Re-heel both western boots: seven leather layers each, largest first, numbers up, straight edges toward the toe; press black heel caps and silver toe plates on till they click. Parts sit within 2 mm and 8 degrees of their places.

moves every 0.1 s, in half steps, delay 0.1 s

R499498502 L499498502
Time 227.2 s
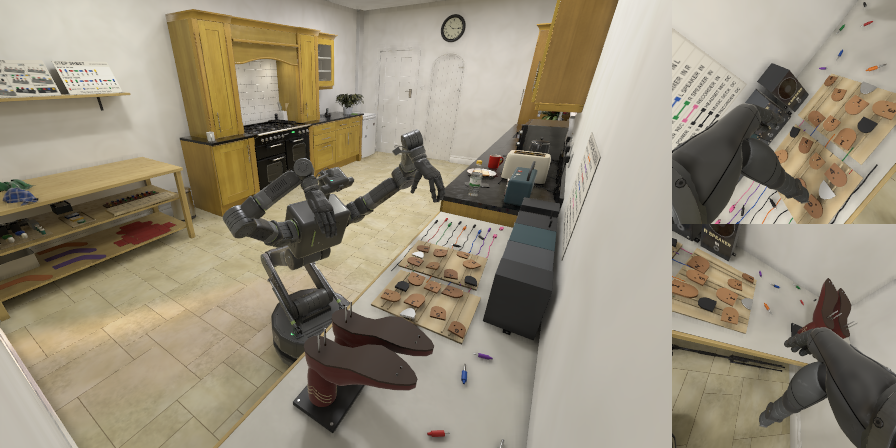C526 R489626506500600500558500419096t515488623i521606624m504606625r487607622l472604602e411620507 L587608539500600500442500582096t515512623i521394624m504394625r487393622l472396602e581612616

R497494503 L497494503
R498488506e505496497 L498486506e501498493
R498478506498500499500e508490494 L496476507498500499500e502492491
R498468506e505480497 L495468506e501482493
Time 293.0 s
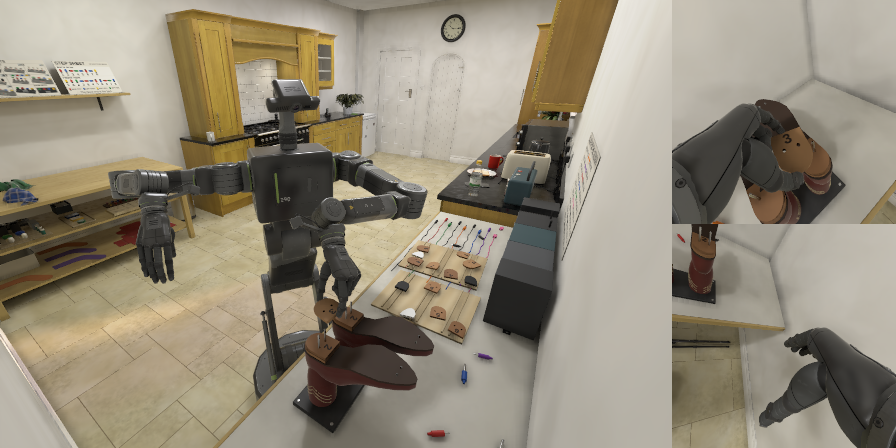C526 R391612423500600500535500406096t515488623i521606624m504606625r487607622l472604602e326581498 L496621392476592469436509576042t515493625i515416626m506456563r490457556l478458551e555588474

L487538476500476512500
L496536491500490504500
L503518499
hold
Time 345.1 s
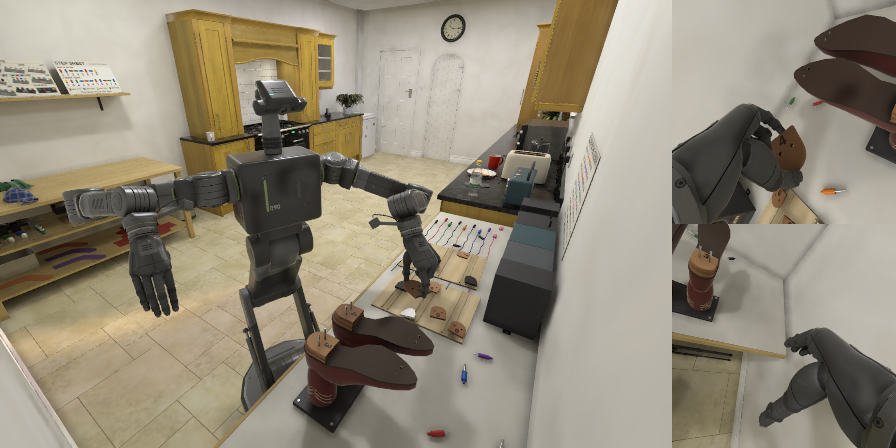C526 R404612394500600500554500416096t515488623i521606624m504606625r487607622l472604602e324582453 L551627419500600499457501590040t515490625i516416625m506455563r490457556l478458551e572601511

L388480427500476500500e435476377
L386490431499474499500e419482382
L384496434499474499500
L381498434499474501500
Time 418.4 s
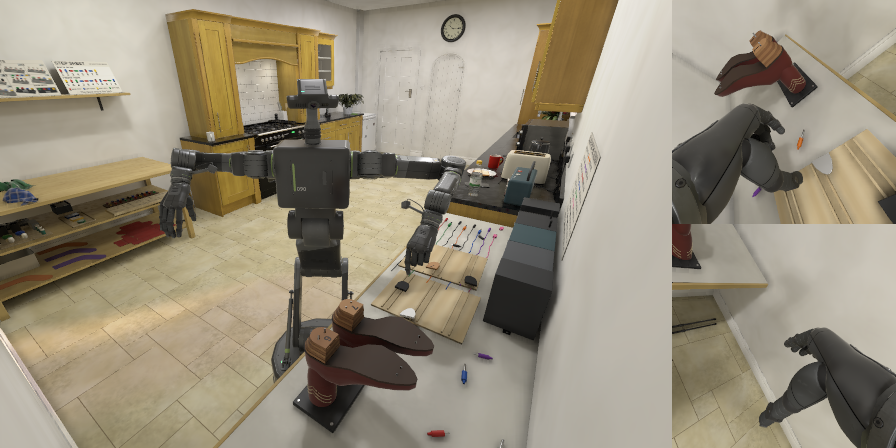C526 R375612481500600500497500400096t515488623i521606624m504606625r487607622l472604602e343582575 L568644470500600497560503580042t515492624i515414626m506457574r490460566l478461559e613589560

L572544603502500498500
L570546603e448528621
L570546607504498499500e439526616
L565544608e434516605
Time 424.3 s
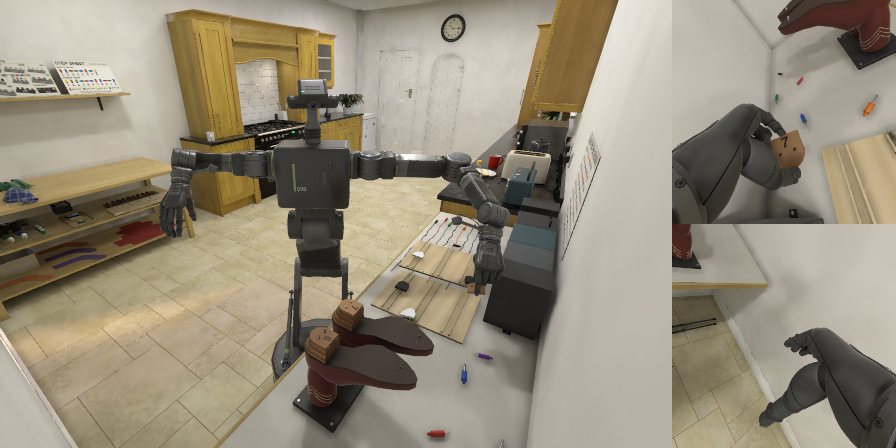C526 R375612481500600500497500400096t515488623i521606624m504606625r487607622l472604602e343582574 L605644439496600493531507595032t515485624i515421625m506455563r490457556l478458551e615580541

L429454389497470504500
L417454399497468504500e480488412
L410456408497466504500
L400456419497462504500
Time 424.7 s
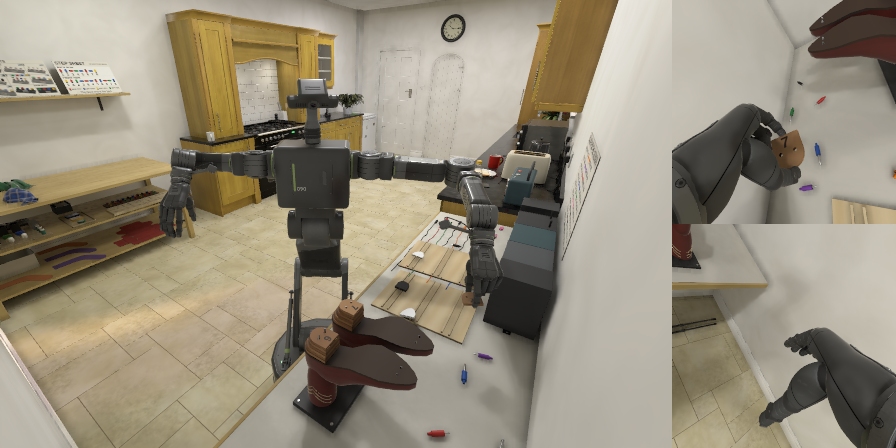C526 R375612481500600500497500400096t515488623i521606624m504606625r487607622l472604602e343581575 L590634417495599491510509599032t515485624i515421625m506455563r490457556l478458551e611580523

L392460428499460504500
L385458435497460506500
L382462442497460506500e442478409
L378472452499460506500e430474407
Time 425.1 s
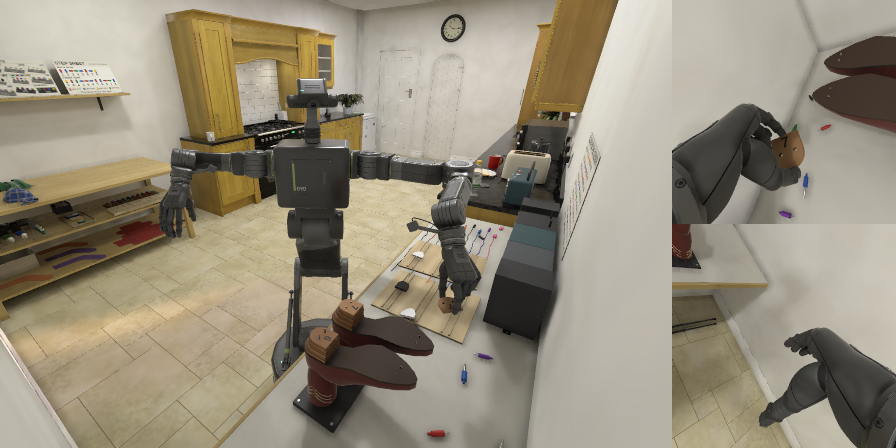C526 R375612481500600500497500400096t515488623i521606624m504606625r487607622l472604602e343581575 L564625400494599488478510597032t515485624i515421625m506455563r490457556l478458551e600576499

L375480457499460506500
L372486463501458506500
L370488467501456506500
L367494470501456508500e379490419
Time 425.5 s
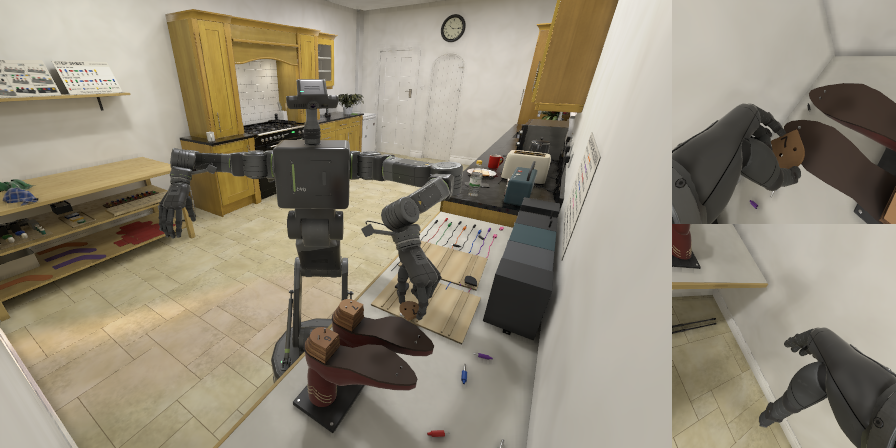C526 R375612480500600500497500400096t515488623i521606624m504606625r487607622l472604602e343582574 L540622393493599487453508588032t515485624i515421625m506455563r490457556l478458551e586573485

L369500472499458508500
L368500476499458508500
L371502481501456506500
L379502482501458506500
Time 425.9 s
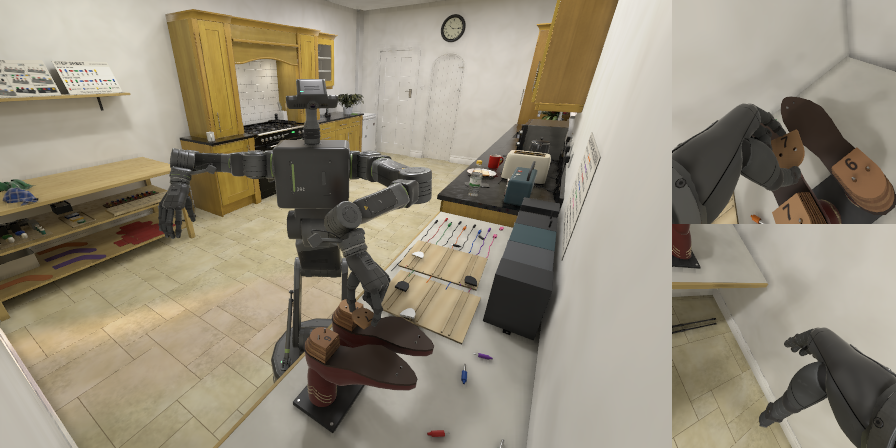C526 R375612480500600500497500400096t515488623i521606624m504606625r487607622l472604602e343582574 L512622387492598485428505569032t515485624i515421625m506455563r490457556l478458551e559573469

L393510485501464506500e346510487
L430524493499476506500e391516494
L468532497500488502500e441518502
L496524499500496502500
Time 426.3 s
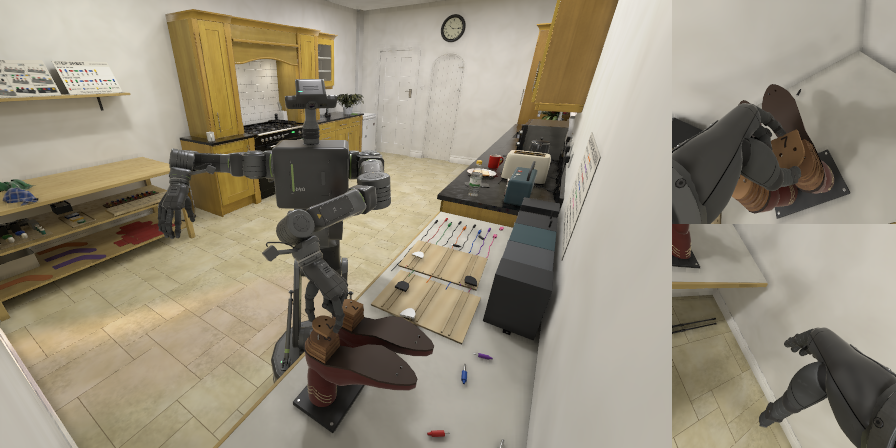C526 R374612480500600500497500400096t515488623i521606624m504606625r487607622l472604602e343582574 L493626384492598484414502551032t515485624i515421625m506455563r490457556l478458551e529576465

L502508502
L504500503498500500500
hold
hold
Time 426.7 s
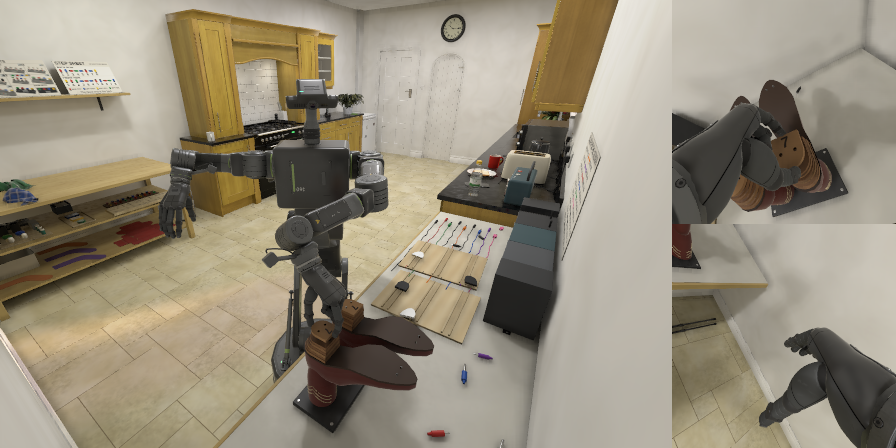C526 R375612480500600500497500400096t515488623i521606624m504606625r487607622l472604602e343582574 L493628384492598483414501550032t515485624i515421625m506455563r490457556l478458551e527578465

hold
hold
L506496503
L507496505
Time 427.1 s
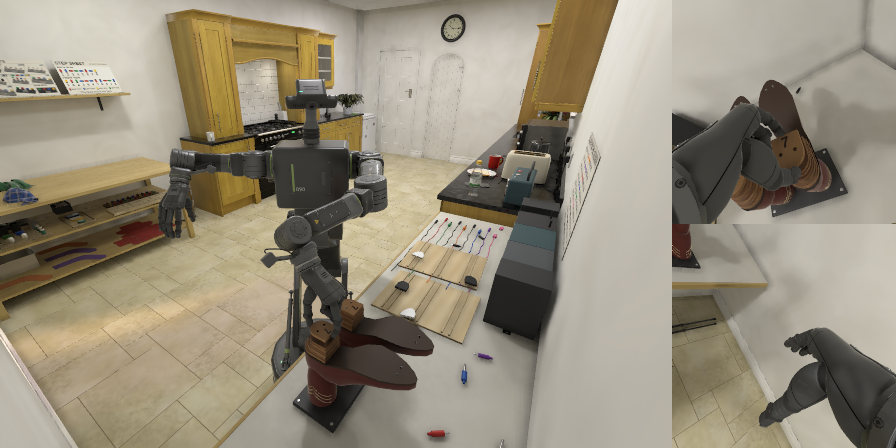C526 R375612480500600500497500400096t515488623i521606624m504606625r487607622l472604602e343582574 L492628384492598483414502550032t515485624i515421625m506455563r490457556l478458551e526578465

hold
hold
hold
L500500502502500500500
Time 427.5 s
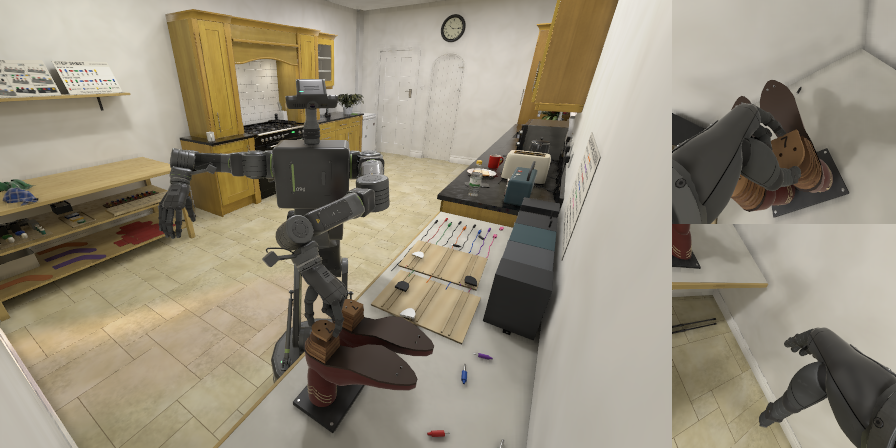C526 R375612480500600500497500400096t515488623i521606624m504606625r487607622l472604602e343582574 L493628384492598483414502550032t515485624i515421625m506455563r490457556l478458551e527578465

L498504502502498500500
L500508502
L502512502
L504512503
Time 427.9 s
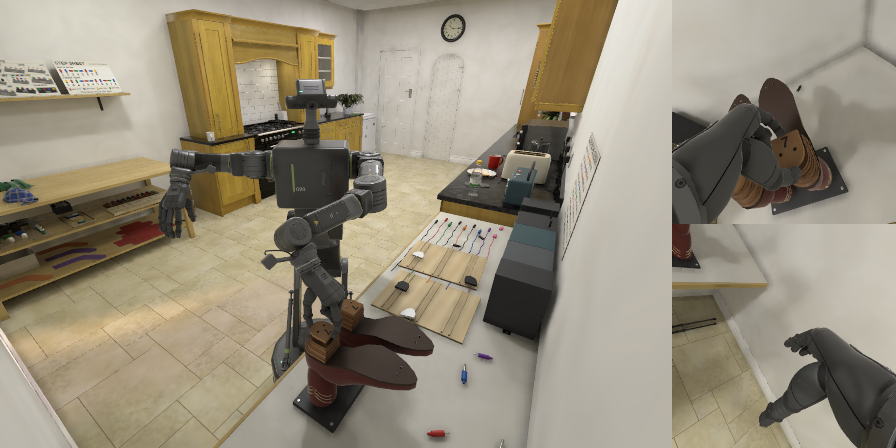C526 R375612480500600500497500400096t515488623i521606624m504606625r487607622l472604602e343582574 L492630384492598484413501550032t515485624i515421625m506455563r490457556l478458551e526578465

L502510502
hold
L502500502
hold
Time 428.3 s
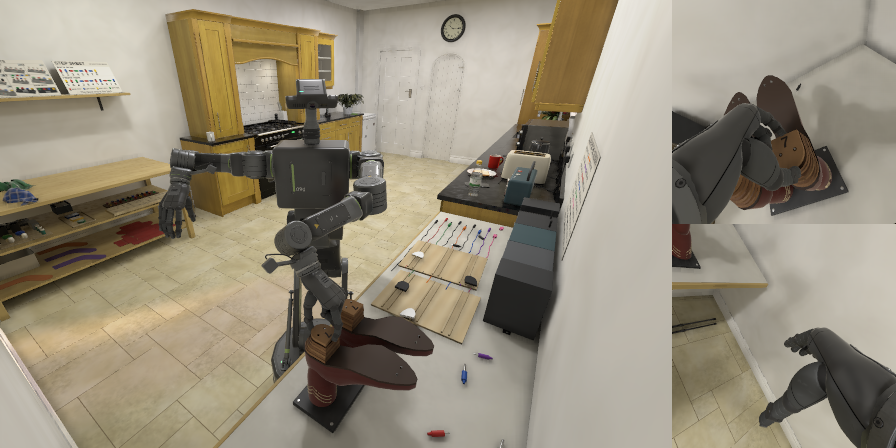C526 R375612480500600500497500400096t515488623i521606624m504606625r487607622l472604602e343582574 L492632384492598484413501550032t515485624i515421625m506455563r490457556l478458551e526580465

hold
L502500502t500496500i500505500
Lt499500500i500501500
Lt500501500i500499500
L502492502t500502500i500498500
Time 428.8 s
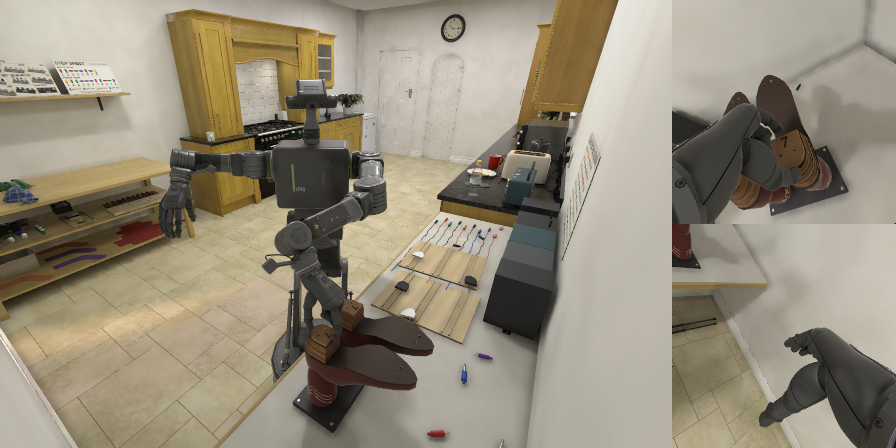C526 R375612480500600500497500400096t515488623i521606624m504606625r487607622l472604602e343582574 L492632384492598484413501550033t515486624i515420626m506455563r490457556l478458551e526580465

L504470503500502500500t500502500i500498500
L507448507500506500500t500503500i500498500
L518452525500518498500t500505500i500496500m500501504r500502504l500502503
L529466545499532494500m500502507r500501503l500501503
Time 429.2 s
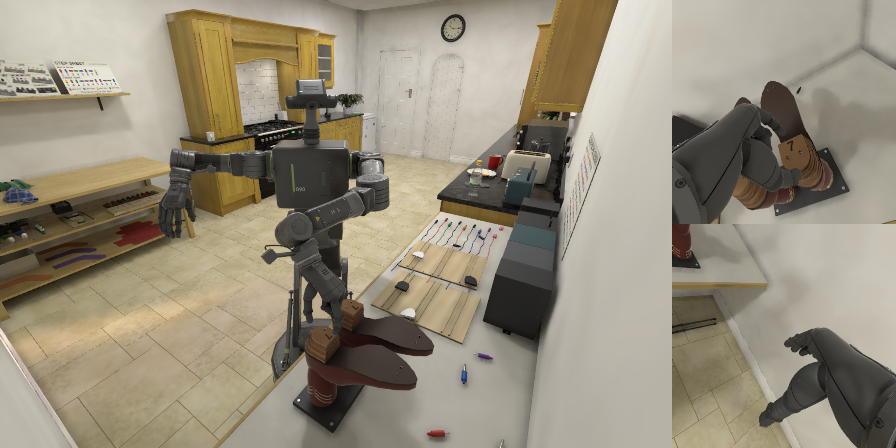C526 R375612480500600500497500400096t515488623i521606624m504606625r487607622l472604602e343582574 L493625385492598484415502553037t514489624i515417626m506455563r490457556l478458551e528577465

L541478557499544492500m500501509r500502507l501502506e620476511
L548486569499554492500r500500504l500501504e630474523
L552494579500562490500m500499504r500500504l500500503
L553496586500564490500r500500502l500500502
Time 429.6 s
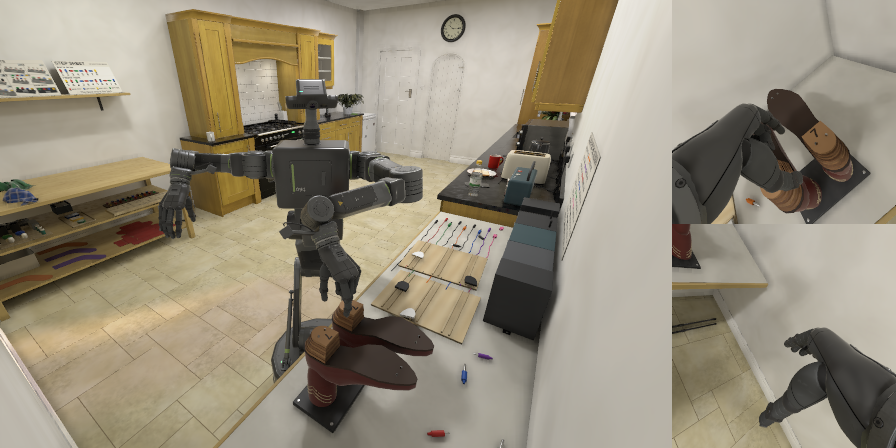C526 R375612480500600500497500400096t515488623i521606624m504606625r487607622l472604602e343582574 L501622397493599486438507578041t515492624i515414626m506457572r490459562l478460557e552572467

L555496588502566490500m500500502r500500502
L555500588502568490500
L555504588502570490500r500500502l501500501e615500580
L555508586501568492500r500501501e609500591
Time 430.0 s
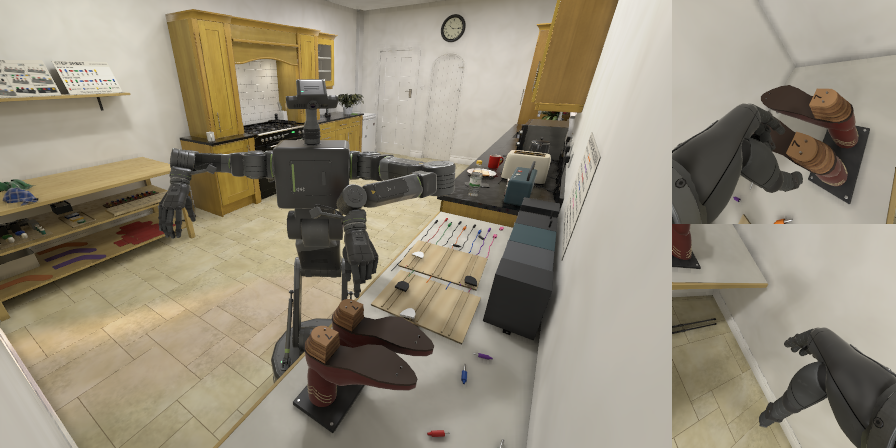C526 R375612480500600500497500400096t515488623i521606624m504606625r487607622l472604602e343582574 L512621416495599488481511598042t515492624i515414626m506457574r490459564l478460558e579571479

L555514586501568492500r500501501
L557528586501570492500r500501501l500501501
L555540586501570492500
L557552586501570494500
